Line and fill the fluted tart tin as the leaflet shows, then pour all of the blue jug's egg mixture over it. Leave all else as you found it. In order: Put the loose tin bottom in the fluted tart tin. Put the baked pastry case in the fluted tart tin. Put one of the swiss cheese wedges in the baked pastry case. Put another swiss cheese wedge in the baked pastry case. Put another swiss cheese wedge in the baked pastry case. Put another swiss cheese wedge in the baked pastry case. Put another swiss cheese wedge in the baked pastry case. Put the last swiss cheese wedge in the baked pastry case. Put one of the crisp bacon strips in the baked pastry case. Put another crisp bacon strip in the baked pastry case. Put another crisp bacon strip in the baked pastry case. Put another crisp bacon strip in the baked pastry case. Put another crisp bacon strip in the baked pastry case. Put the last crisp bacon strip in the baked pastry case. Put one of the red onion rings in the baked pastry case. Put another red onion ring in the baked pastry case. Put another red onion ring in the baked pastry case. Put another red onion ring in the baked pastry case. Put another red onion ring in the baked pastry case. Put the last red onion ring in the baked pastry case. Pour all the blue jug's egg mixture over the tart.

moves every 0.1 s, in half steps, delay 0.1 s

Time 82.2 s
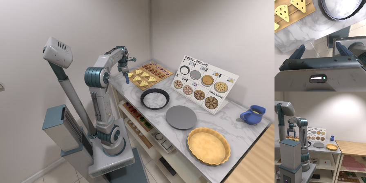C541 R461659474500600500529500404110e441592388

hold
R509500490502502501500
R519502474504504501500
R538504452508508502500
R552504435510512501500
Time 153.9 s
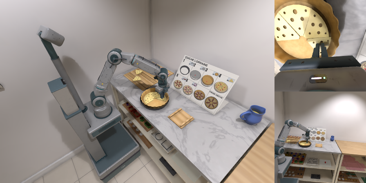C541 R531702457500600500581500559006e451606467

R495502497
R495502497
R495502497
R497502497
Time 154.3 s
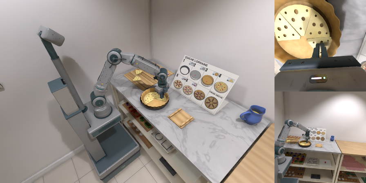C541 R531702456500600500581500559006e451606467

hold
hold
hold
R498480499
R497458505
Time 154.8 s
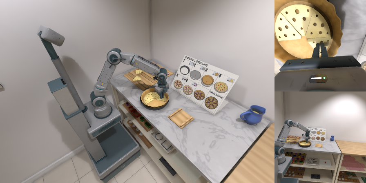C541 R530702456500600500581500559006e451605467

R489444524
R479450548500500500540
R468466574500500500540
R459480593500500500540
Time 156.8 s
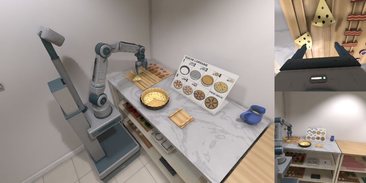C541 R492689542500600500580500561099e427601488

R469504568
R480504544
R490502520
hold
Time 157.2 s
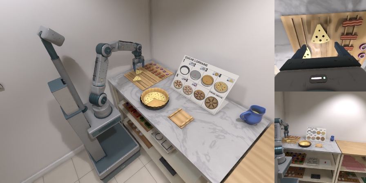C541 R486690556500600500579500561099e426605496

hold
hold
R500500500
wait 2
R500518500
R500536500500498500500
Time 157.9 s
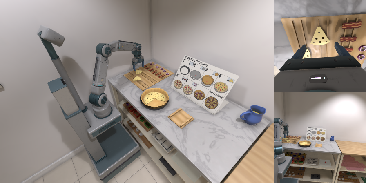C541 R485690557500600501579500561099e426605496

R500546500
R500540500
R500532500
R498524499
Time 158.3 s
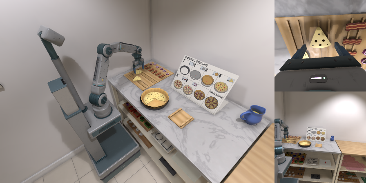C541 R485698557500600501579500562099e428606498

R500512500
hold
hold
R500500500500500500485
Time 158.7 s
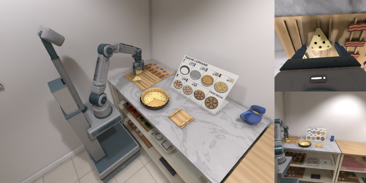C541 R485701557500600501579500562099e428607499

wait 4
R500500500500500500497
hold
hold
R501476496
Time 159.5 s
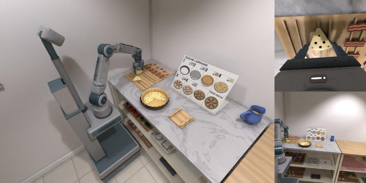C541 R485701558500600501579500562087e428607499

R502454486498502499500
R507450456499512498500
R514466423496520499500
R523478397494528498500
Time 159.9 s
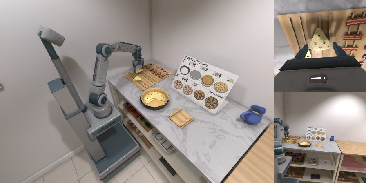C541 R486694552501600500582499558087e427605495

R524482386494530498500
R523484382494532498500
R524484380494532498500
R524488380494532498500
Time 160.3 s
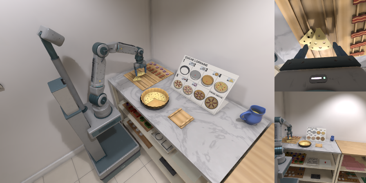C541 R491690529502600496592500540087e424599484

R523490382494532498500
R523490382494532498500e489488464
R524492380494532500500
R521494381492532500500
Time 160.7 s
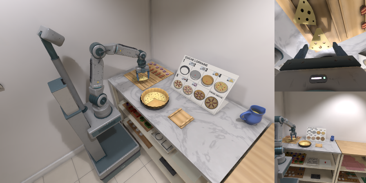C541 R496688505502600492598500518087e422595475

R524496380492532500500
R524498380494532500500
R524500380494532500500
R523502382494532500500
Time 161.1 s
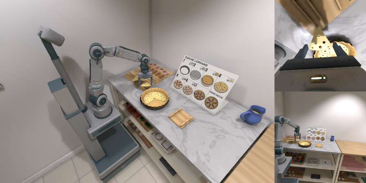C541 R500687481499599488600501496087e422594469

R521502381494532500500
R523504382494532500500
R523504384494530500500
R520504394494528500500
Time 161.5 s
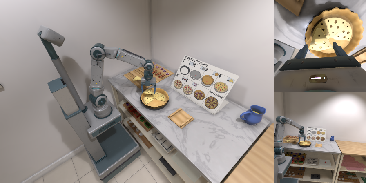C541 R505688457495599484596500473087e425595467

R516502407494524500500e534510505
R514502433496518501500
R509502457496512499500
R504500476
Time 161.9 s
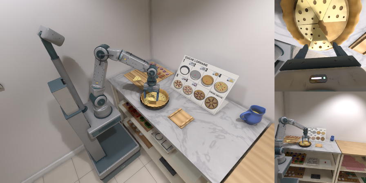C541 R508688440492598482591500459087e432596467

hold
R500500500500500500500
hold
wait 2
R502516501
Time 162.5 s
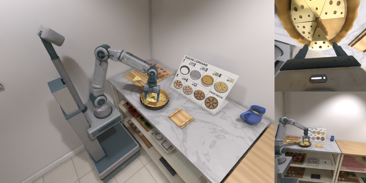C541 R508688438492598482591499458087e433597467

R502534501
R502544501
R500540500
R500532500
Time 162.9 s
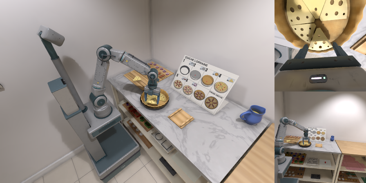C541 R509695438492598482591499458087e435598468

R502524501
R500514500
hold
hold
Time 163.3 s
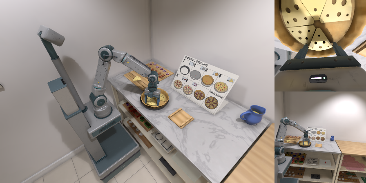C541 R509699438492598482591499458087e438599469

hold
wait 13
R500500500500500500503
hold
hold
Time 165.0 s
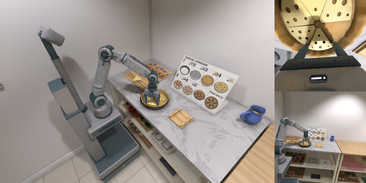C541 R509699438492598482591499458090e438599469

hold
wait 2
R499478502
R498456506
R494444521502504499500
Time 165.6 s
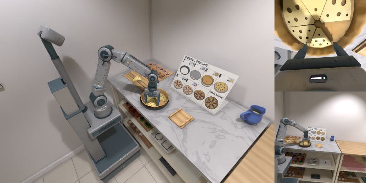C541 R509697438492598482591499458090e437599469

R488448544502508499509
R479464573502512499500
R471480594504516499500
R468492603507518498500
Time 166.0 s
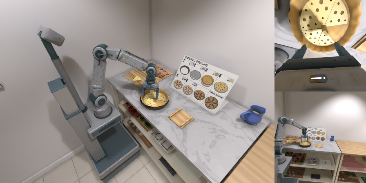C541 R506688449493598484588499452099e430596467

R470494606507520498500
R469494608505520497500
R469496610505518497500e472496511
R467498607505518497500e476498514
